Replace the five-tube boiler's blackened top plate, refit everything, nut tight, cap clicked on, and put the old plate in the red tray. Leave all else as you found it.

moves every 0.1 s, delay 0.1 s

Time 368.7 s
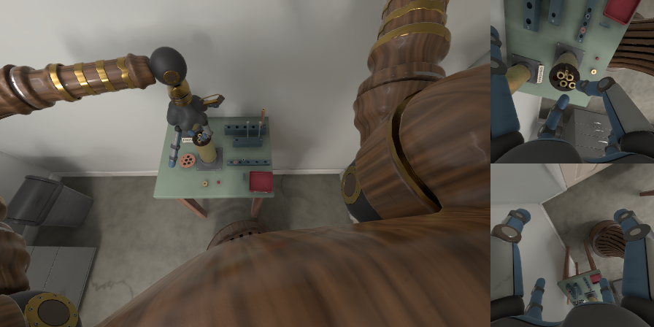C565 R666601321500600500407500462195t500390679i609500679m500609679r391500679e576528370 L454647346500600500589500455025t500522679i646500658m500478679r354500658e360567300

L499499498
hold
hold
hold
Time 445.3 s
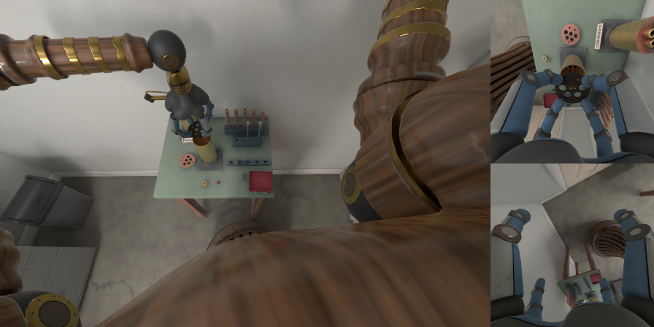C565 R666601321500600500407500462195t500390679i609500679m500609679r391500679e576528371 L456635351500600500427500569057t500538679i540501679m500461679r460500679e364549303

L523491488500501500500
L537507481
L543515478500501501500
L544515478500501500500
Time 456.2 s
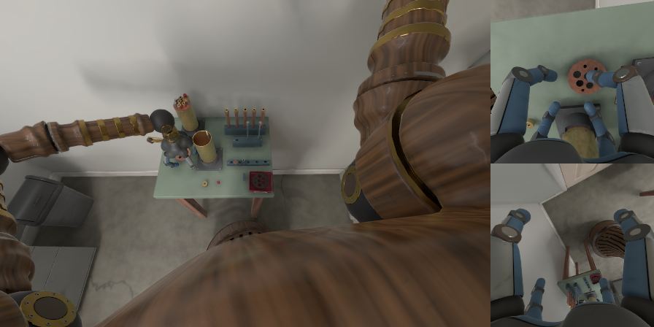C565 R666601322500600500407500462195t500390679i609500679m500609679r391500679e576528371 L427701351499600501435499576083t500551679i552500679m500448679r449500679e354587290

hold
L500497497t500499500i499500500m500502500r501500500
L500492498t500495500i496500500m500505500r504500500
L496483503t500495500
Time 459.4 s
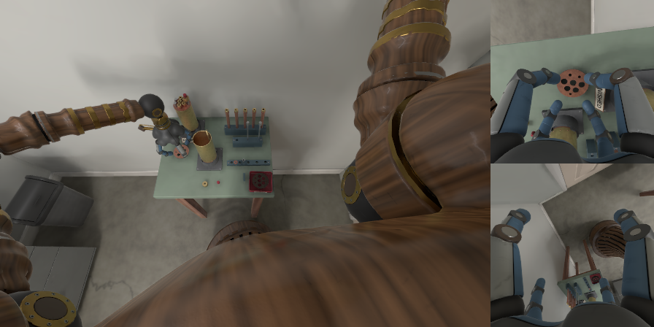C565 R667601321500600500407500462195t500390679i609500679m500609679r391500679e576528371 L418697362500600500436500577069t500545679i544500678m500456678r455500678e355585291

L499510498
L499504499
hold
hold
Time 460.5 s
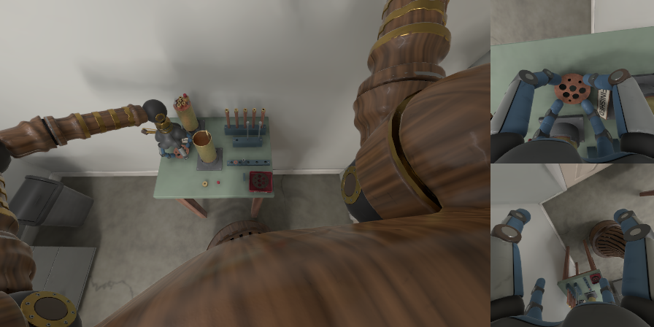C565 R667601321500600500407500462195t500390679i609500679m500609679r391500679e576528371 L418701362500600500436500577061t500541679i540500678m500459679r459500678e355586291

Lt500495500i496500500m500504500
Lt500495500i501500500m500499500r499500500
Lt500495500m500499500
Lt500498499i496500499m500505499r504499499
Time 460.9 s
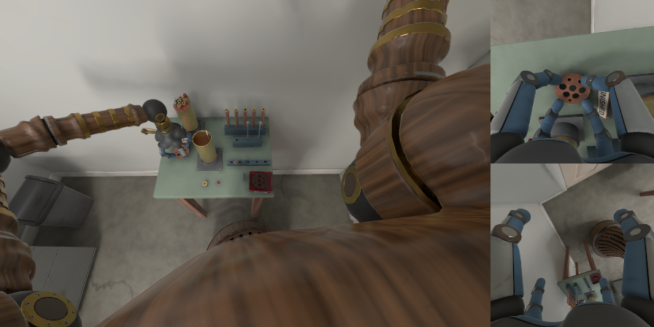C565 R666601321500600500407500462195t500390679i609500679m500609679r391500679e576528371 L418701362500600500436500577057t500535679i541500679m500458679r459500679e355586291

Lt500495497i490500497m500512496r510500497
Lt500492496i485500495m500518494r516500495
Li484500494m500518493r516499494
Lt500490496
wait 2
L500496498
L500490498
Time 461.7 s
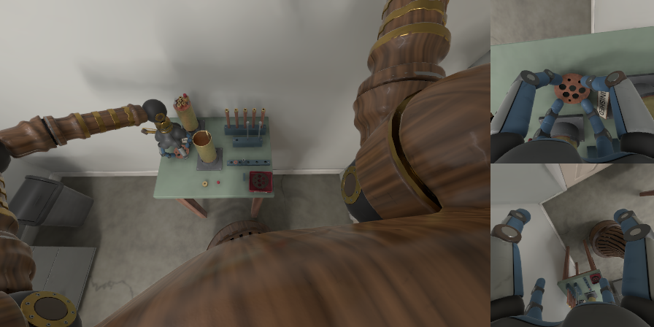C565 R667601321500600500407500462195t500390679i609500679m500609679r391500679e576528371 L418701362500600500436500577057t500536679i540501679m500460679r460501679e355586291

L499482499500499500500
L499475499500498500500
L499464499500497500500
L500455499500495500500
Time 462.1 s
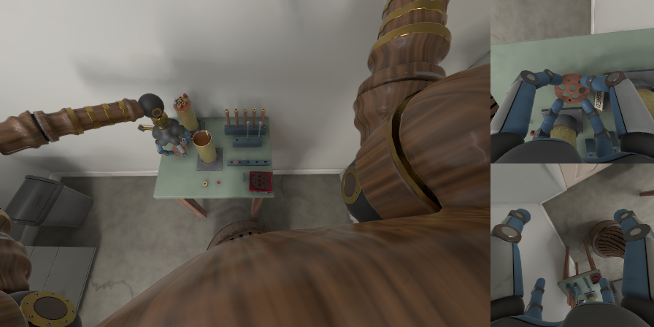C565 R667601321500600500407500462195t500390679i609500679m500609679r391500679e576528371 L418687362500600500433500574057t500536679i540501679m500460679r460501679e353580290

L501449498500494500500
L505447498500494500500e496476499
L511448496500494500500
L518450494499494500500
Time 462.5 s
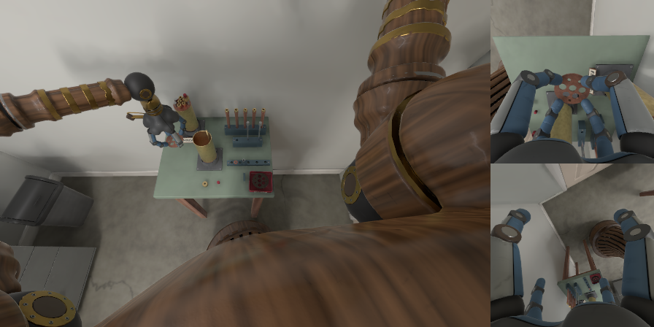C565 R667601321500600500407500462195t500390679i609500679m500609679r391500679e577528371 L422665361500600501426499567057t500536679i540501679m500460679r460501679e350568289

L525454492499495500500
L531457491500495500500
L534460490500494500500
L535462489499494499500
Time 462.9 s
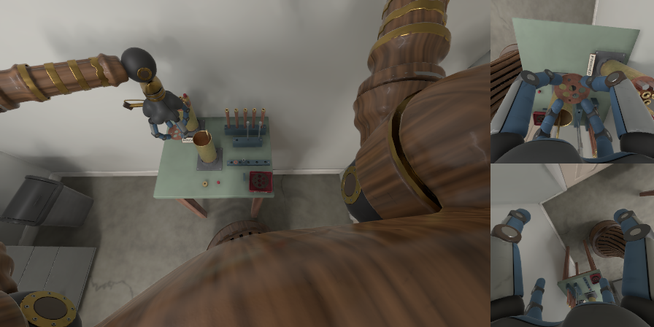C565 R667601321500600500407500462195t500390679i609500679m500609679r391500679e576528371 L436647357500600501420499561057t500536679i540501679m500460679r460501679e354557293

L536462489499495499500
L535463489500495500500
L532466491500495500500
L527471491499496500500
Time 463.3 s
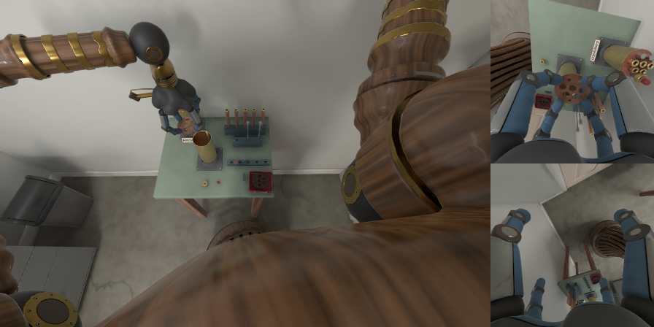C565 R666601321500600500407500462195t500390679i609500679m500609679r391500679e576528371 L450632353500600500416499554057t500536679i540501679m500460679r460501679e360549299

L519480493499497499500
L511488496500498499500
L503494497
hold
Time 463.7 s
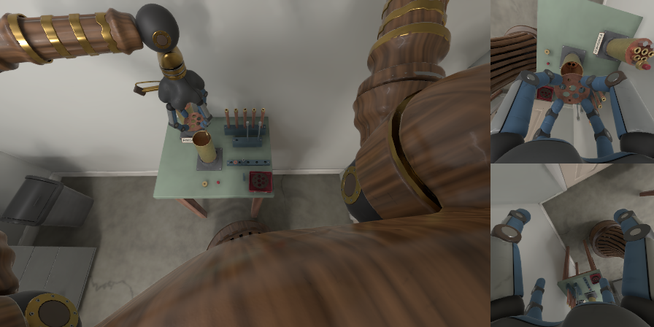C565 R666601321500600500407500462195t500390679i609500679m500609679r391500679e576528371 L455628352500600500415500552057t500536679i540501679m500460679r460501679e363545302

hold
hold
L500499499
hold
hold
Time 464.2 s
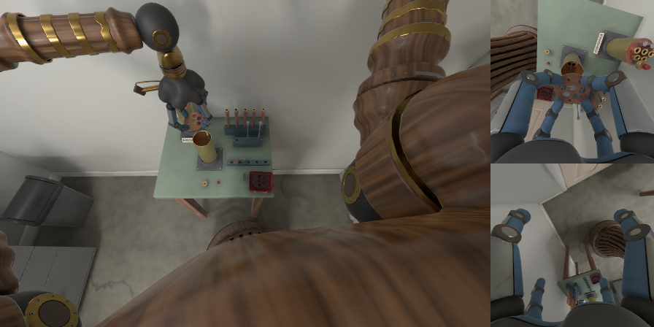C565 R666601321500600500407500462195t500390679i609500679m500609679r391500679e576528371 L455628352500600500415500552057t500536679i540501679m500460679r460501679e363545302

hold
L499503498
L499508498
L500516498
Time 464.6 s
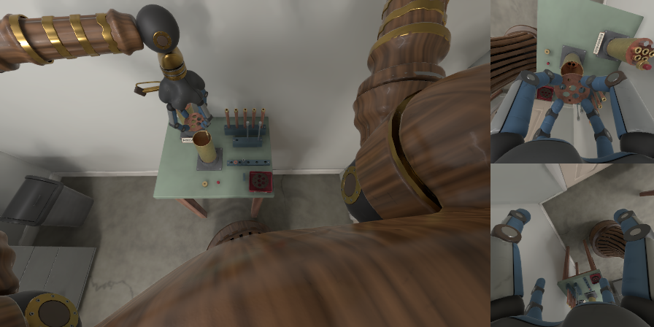C565 R666601321500600500407500462195t500390679i609500679m500609679r391500679e576528371 L455631352500600500415500552057t500536679i540501679m500460679r460501679e363546302

L500521498
L500522499
L499519498
L499513498
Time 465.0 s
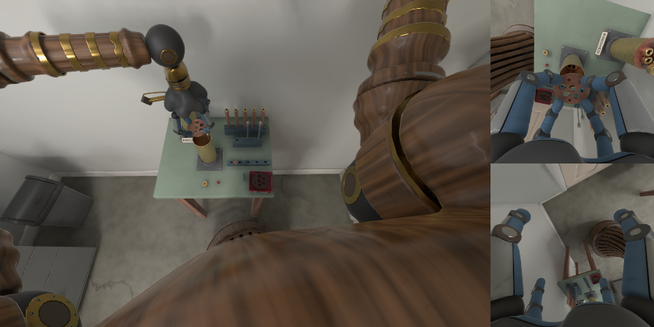C565 R666601321500600500407500462195t500390679i609500679m500609679r391500679e576528371 L455640352500600500415500552057t500536679i540501679m500460679r460501679e364552303

L500507498
L500502498
hold
L499499499
hold
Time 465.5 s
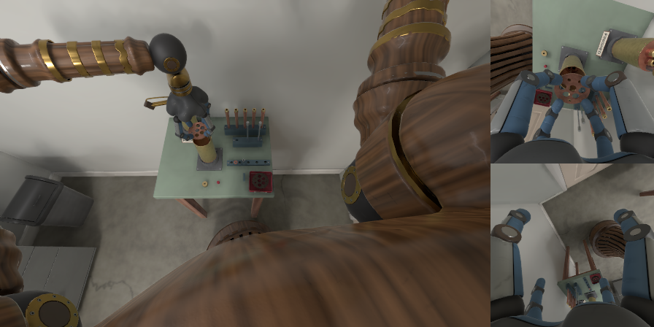C565 R666601321500600500407500462195t500390679i609500679m500609679r391500679e576528371 L455642352500600500415500552057t500536679i540501679m500460679r460501679e364553303

L500500499
L500504498
L499509498
L499514499
L499518499
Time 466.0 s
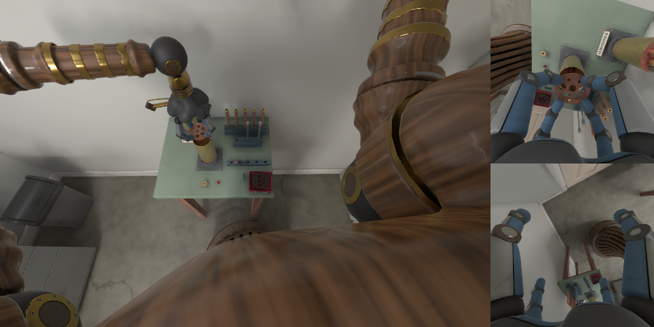C565 R666601321500600500407500462195t500390679i609500679m500609679r391500679e576528371 L455645352500600500415500552057t500536679i540501679m500460679r460501679e364555304

L500516498
L500513498
L500509498
L499506499
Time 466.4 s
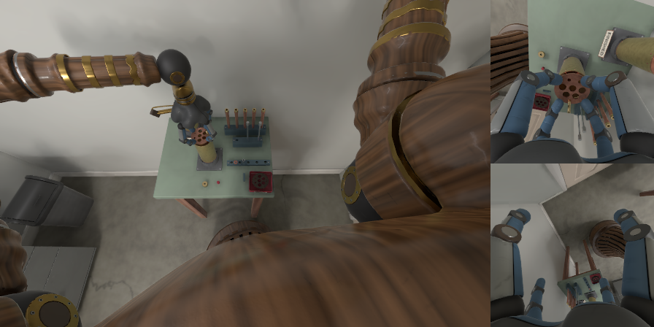C565 R666601321500600500407500462195t500390679i609500679m500609679r391500679e576528371 L455652352500600500415500552057t500536679i540501679m500460679r460501679e365559304

hold
hold
hold
L499500498
L499501498
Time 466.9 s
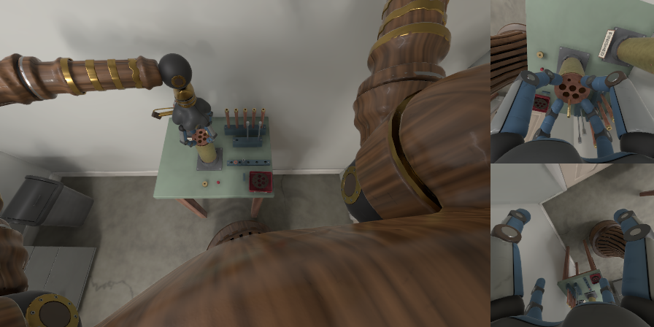C565 R666601321500600500407500462195t500390679i609500679m500609679r391500679e576528371 L455653352500600500415500552057t500536679i540501679m500460679r460501679e365559304

L499502498
L499502499
hold
hold
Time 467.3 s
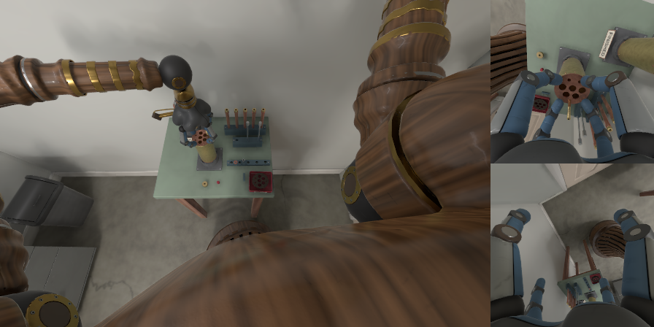C565 R666601321500600500407500462195t500390679i609500679m500609679r391500679e576528371 L455654352500600500415500552057t500536679i540501679m500460679r460501679e365560304

hold
L500499498t500492497i486499495m500515494r514499495
Lt500499498i494499497m500507497r506499497
Lt500508500i503499499m500497499r497499499
Lt500510500i507499500m500494499r494499500
Lt500510501i508499500m500493500r493499500
Li505500501
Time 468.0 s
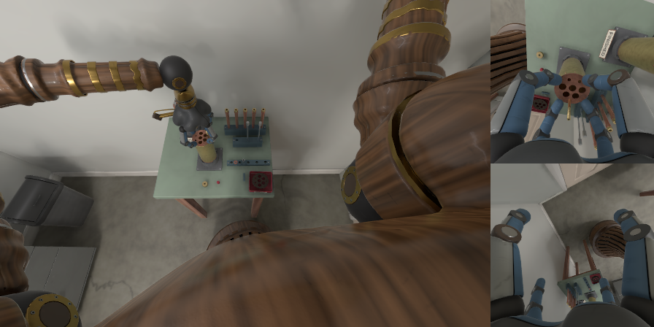C565 R666601321500600500407500462195t500390679i609500679m500609679r391500679e576528371 L455654352500600500415500552070t500545679i545500678m500455678r455500679e365560305

Lr498500500
hold
hold
Lt500499500
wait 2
L499496499
L499491499e500500500
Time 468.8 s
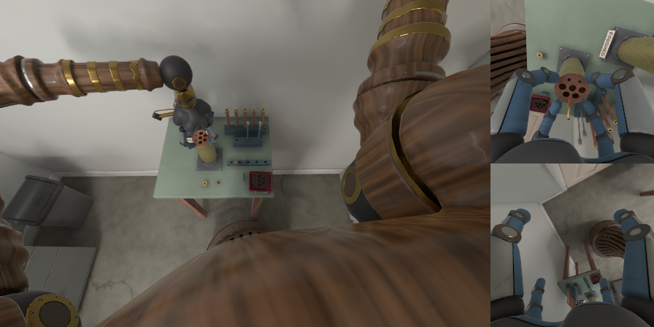C565 R666601321500600500407500462195t500390679i609500679m500609679r391500679e576528371 L455654352500600500415500552073t500546679i547500679m500453679r453500679e365560304

L499483498
L499477498
L500473499
L500475498
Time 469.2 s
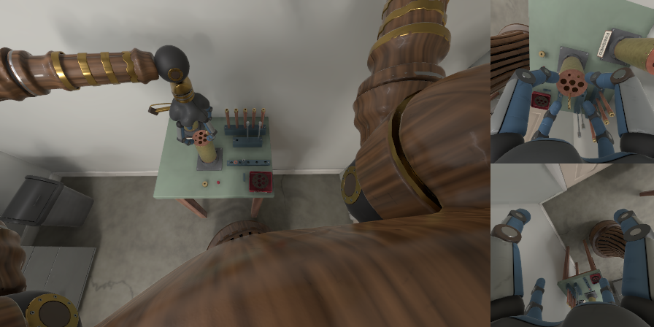C565 R666601321500600500407500462195t500390679i609500679m500609679r391500679e576528371 L455644352500600500415500552073t500546679i547500679m500453679r453500679e364555304

L500481498
L499488499500501500500
hold
hold
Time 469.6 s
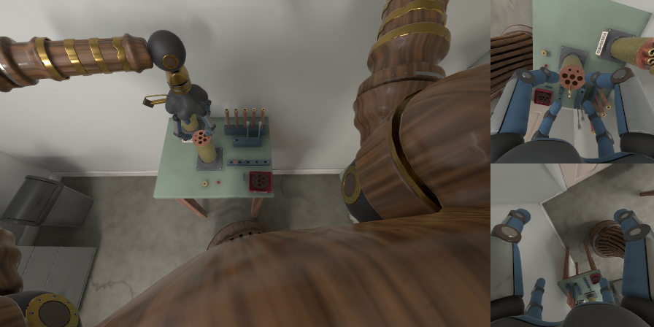C565 R666601321500600500407500462195t500390679i609500679m500609679r391500679e576528371 L455639352500600500415500553073t500546679i547500679m500453679r453500679e364552303

hold
L500499498
hold
L500499498
L500499498
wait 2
Lt500501500r499500501
Lt500510503i514500503m500491503r485500504
Lt500530506i545500504m500471506r455500504
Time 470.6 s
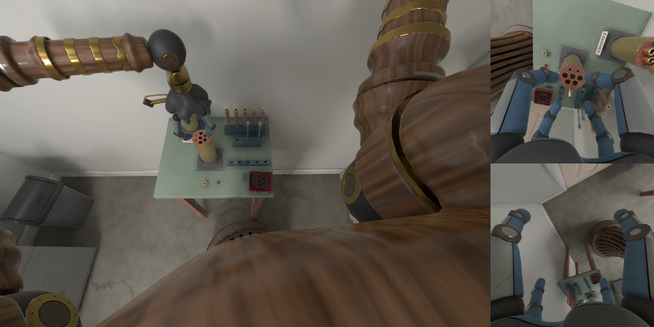C565 R666601321500600500407500462195t500390679i609500679m500609679r391500679e576528371 L455639352500600500415500553074t500547679i547500679m500453679r452500679e364552303

Lt500546504i578500491m500453503r422500490
Lt500550497i582500477m500449497r419500477
Lt500533495m500462494
Lt500519495m500480495r477500486
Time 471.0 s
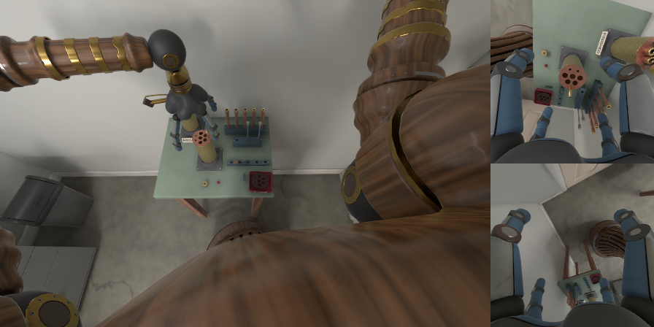C565 R666601321500600500407500462195t500390679i609500679m500609679r391500679e576528371 L455639352500600500415500553175t500598682i629500670m500403682r371500670e364552303

Lt500509498i510500492r490500492
hold
Lt500501500m500499500
Lt500492500m500503500
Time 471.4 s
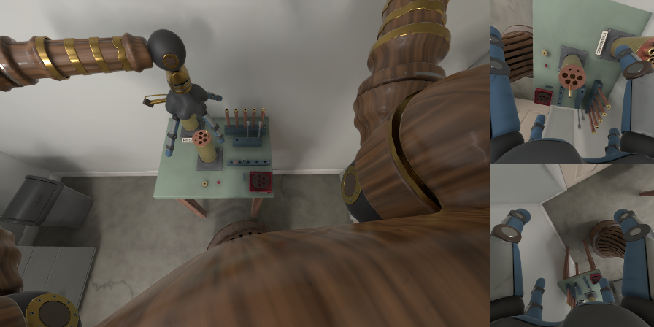C565 R666601321500600500407500462195t500390679i609500679m500609679r391500679e576528371 L455639352500600500415500553195t500612679i645500658m500391679r354500658e364552303

L500497499500501500500t500486500m500509500
L500494500m500512500
L501494502500502500500t500491500m500511500
L503496504500503500500t500494500m500511500
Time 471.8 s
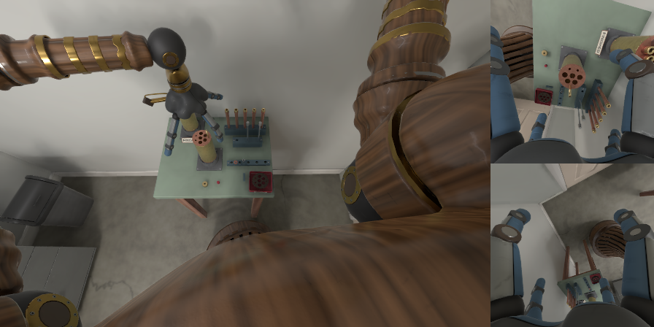C565 R666601321500600500407500462195t500390679i609500679m500609679r391500679e576528371 L455638353500600500416500555175t500597679i645500658m500403679r354500658e364551304

L506500508500505500500t500495500m500511500
L508503513500505500500t500495500m500511500
L509506517500506500500t500494500m500511500
L511507518501507500500t500493500m500511500
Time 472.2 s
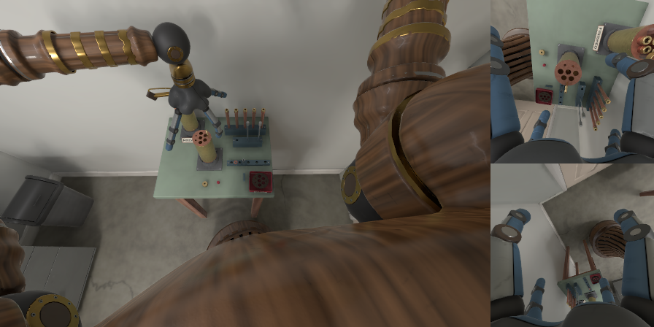C565 R666601321500600500407500462195t500390679i609500679m500609679r391500679e576528371 L459639359500600499421501561155t500590679i645500658m500416679r354500658e369553308

L512508519501507500500t500492500m500511500
L512509520501507500500t500492500m500512500
L513510521501507500500t500492500m500512500
L513510522501507500500t500492500m500512500
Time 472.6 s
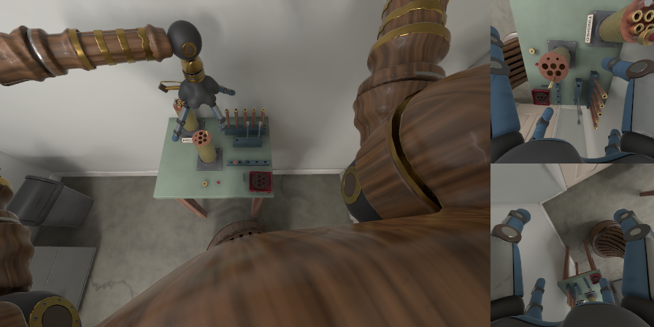C565 R666601321500600500407500462195t500390679i609500679m500609679r391500679e576528371 L464643367500600499427500568135t500582679i645500658m500427679r354500658e377556314

L513510522501507500500t500492500m500512500
L513510521501507499500t500492500m500512500
L513509521501507499500t500492500m500512500
L513509521501507500500t500489500m500512500
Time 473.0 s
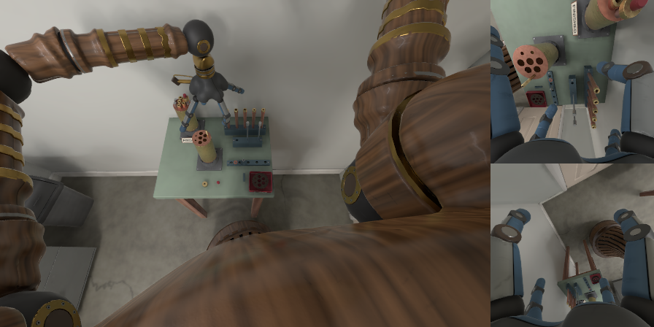C565 R666601321500600500407500462195t500390679i609500679m500609679r391500679e576528371 L470648379500600499436501577108t500570679i645500658m500443679r354500658e386560319

L513509520501506500500t500488500m500513500
L512508518501506500500t500488500m500513500
L510507516501506500500t500487500m500513500
L509506514501505500500t500487500m500513500
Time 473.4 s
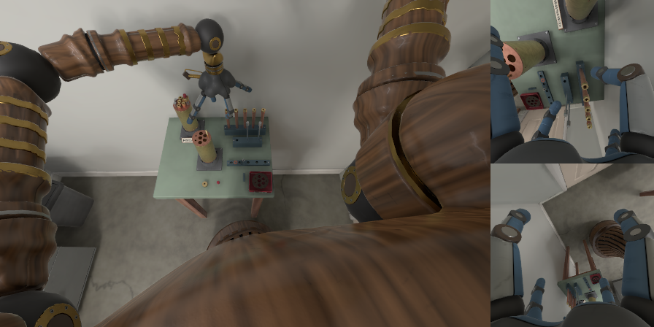C565 R666601321500600500407500462195t500390679i609500679m500609679r391500679e576528370 L475652387500600499443501582082t500558679i645500658m500456679r354500658e395563324

L506505511501503500500t500487500m500513500
L504505507501502500500t500487499m500513499
L502504504501502499500t500487499m500508499
L502503501t500487500m500506500
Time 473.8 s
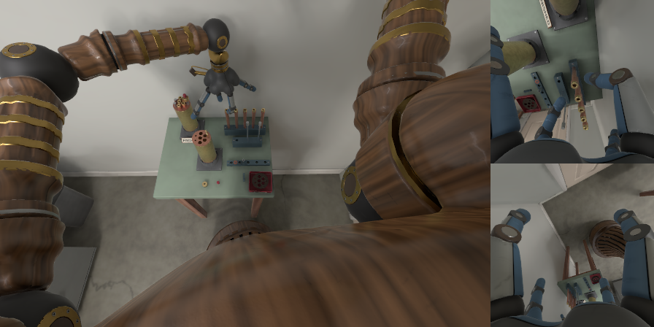C565 R666601321500600500407500462195t500390679i609500679m500609679r391500679e576528370 L478655392500600499448501585047t500539679i645500658m500472679r354500658e399565325

L500501500501500500500t500488500m500504500
Lt500488500
Lt500498499i499500500m500507498r501500500
Lt500499500i501500499m500501500r500501500
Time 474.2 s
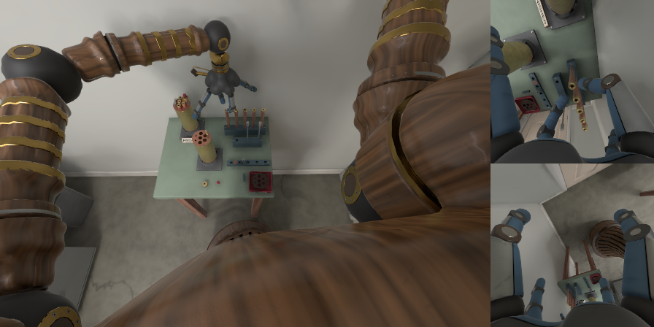C565 R666601321500600500407500462195t500390679i609500679m500609679r391500679e576528370 L478655392500600500448500585030t500526679i645500658m500476679r354500658e399565325

Lt500498499i501500499m500502499r500500499
Lt500492497i497500503m500507496r503500503
Lt500497500i500501500m500499500r500499500
Lt500499500i499500501m500503499r500500501
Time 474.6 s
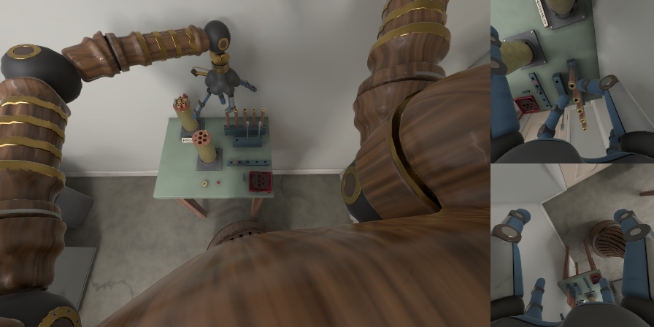C565 R666601321500600500407500462195t500390679i609500679m500609679r391500679e576528370 L478655392500600500448500585020t500521677i644500659m500482676r355500659e399565325

L500500498t500502502i502500498m500495503r499500499
L499504498
L499508498
L499512498
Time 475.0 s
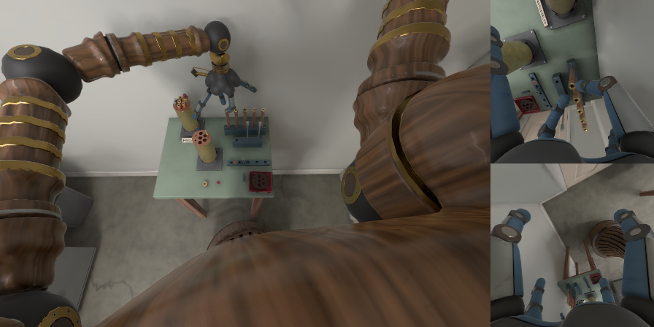C565 R666601321500600500407500462195t500390679i609500679m500609679r391500679e576528370 L478657392500600500448500585026t500523679i646500658m500478679r355500658e399566325

L499514498m500499500
L499512498
L499508499
hold
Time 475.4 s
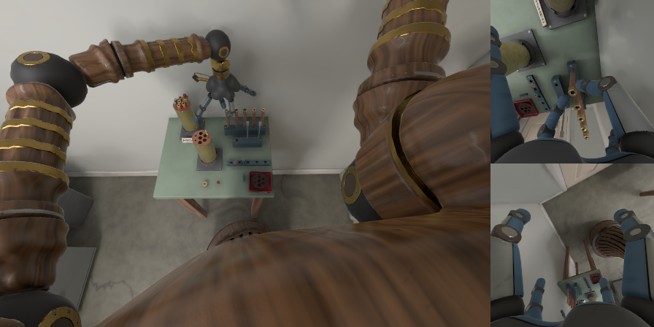C565 R666601321500600500407500462195t500390679i609500679m500609679r391500679e576528370 L478662392500600500448500585027t500523679i646500657m500477679r355500658e400569325

L500500498
hold
hold
Lt500497500m500503500
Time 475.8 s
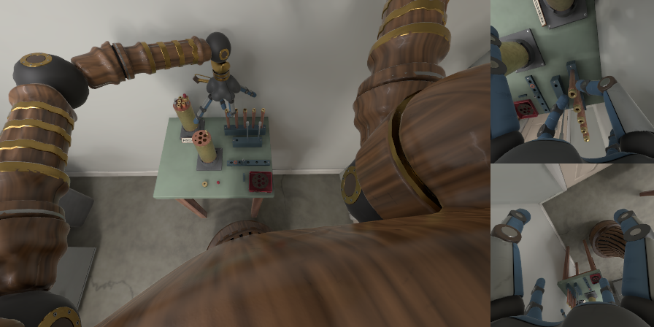C565 R666601321500600500407500462195t500390679i609500679m500609679r391500679e576528370 L478663392500600500448500585027t500523679i646500657m500477679r355500658e400569325

L499499498t500495500m500505500
Lt500495500m500505500
L500499498t500495500m500505500
Lt500495500m500505500
Lt500495500m500505500
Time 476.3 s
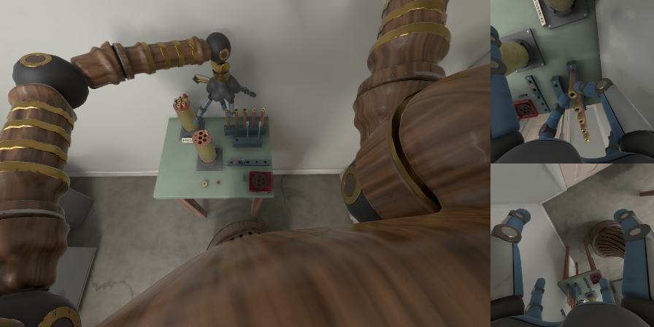C565 R666601321500600500407500462195t500390679i609500679m500609679r391500679e576528370 L478663392500600500448500585016t500517679i646500657m500482679r355500658e400569325

Lt500497498m500505497
L499499498t500491494i495500505m500515490r504500503
Lt500485490i493500506m500524484r507500506
Lt500483489i492500506m500526483r508500506
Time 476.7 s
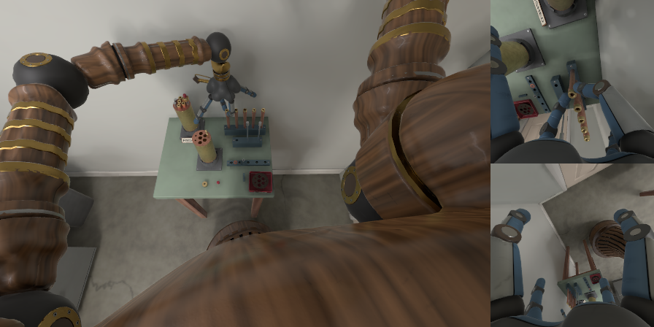C565 R666601321500600500407500462195t500390679i609500679m500609679r391500679e576528370 L478663392500600500448500585012t500516678i643500660m500484678r358500661e400569325

Lt500483489i490500508r508500506
Li493500505r508500506
Li496500503r508500505
Lt500484490r508500505
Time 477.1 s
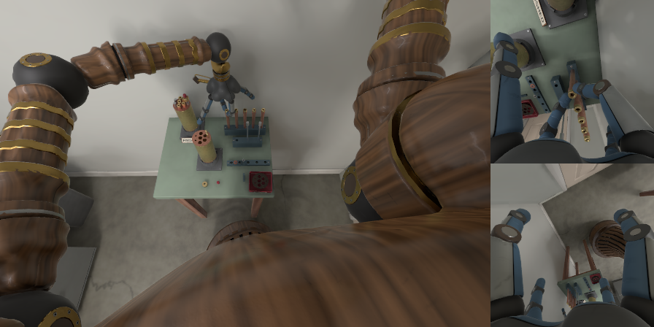C565 R666601321500600500407500462195t500390679i609500679m500609679r391500679e576528370 L478663392500600500448500585011t500515678i629500671m500485678r367500668e400569325

L499496499r508500505
L499491499r508500505
L500484498r509500505
L500475498
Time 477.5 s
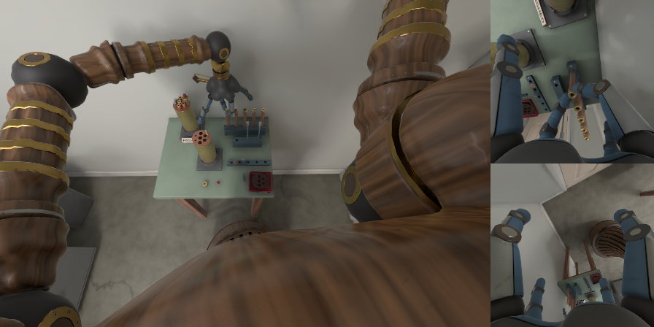C565 R666601321500600500407500462195t500390679i609500679m500609679r391500679e576528370 L478660392500600500448500585011t500515678i630500671m500485678r377500674e399568325

L499465499i499500500r506500503
L499456499r505500502
L499451498
L499450497500501500500i496500502
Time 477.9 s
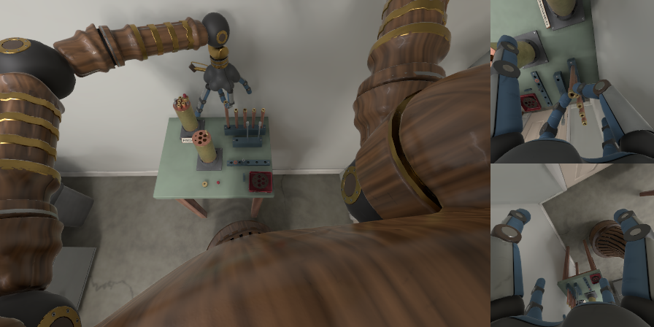C565 R666601321500600500407500462195t500390679i609500679m500609679r391500679e576528370 L478642392500600500448500585011t500515678i628500671m500485678r384500677e398558325

L499453497500502500500i493500504e501481499
L497458495499502500500
L496463491499502500500i494500503
L494464487500503500500
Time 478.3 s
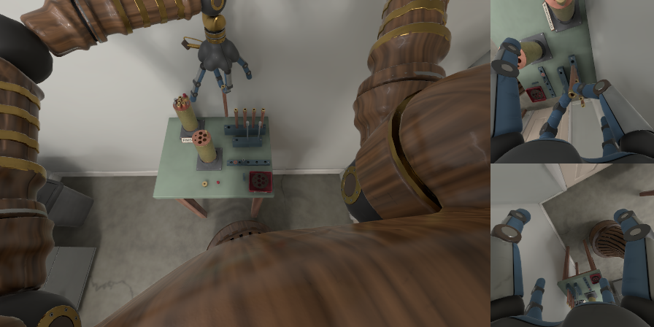C565 R666601321500600500407500462195t500390679i609500679m500609679r391500679e576528370 L477625390500600500450500586011t500515678i622500674m500485678r385500677e395548323

L492465481500504500500
L489465477500504500500i497500501m501524485
L487465472499505500500
L485464469499505500500i497500501
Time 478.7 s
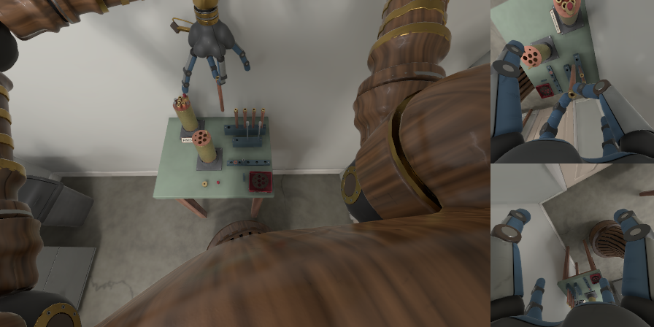C565 R666601321500600500407500462195t500390679i609500679m500609679r391500679e576528370 L473608381500600501456499590011t500515678i617500676m500485678r385500677e388539318

L484465466499504500500
L484465465499504500500
L484470465499505500500
L484484466499505500500e480496485
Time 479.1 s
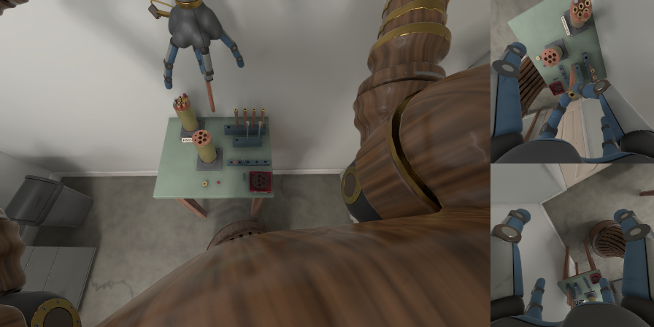C565 R666601321500600500407500462195t500390679i609500679m500609679r391500679e576528370 L468595368500600501461499592011t500515678i616500677m500485678r385500677e378531309

L484495468499504500500
L486500470499504500500
L488499474499504500500
L491500480499503500500
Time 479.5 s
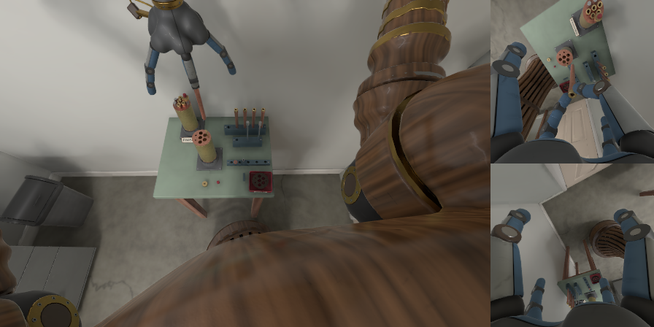C565 R666601321500600500407500462195t500390679i609500679m500609679r391500679e576528371 L461593355500600501468499595010t500515678i616500677m500485678r385500677e369530303

L493499485499503500500
L496499490
L497506493500501500500
L498522496
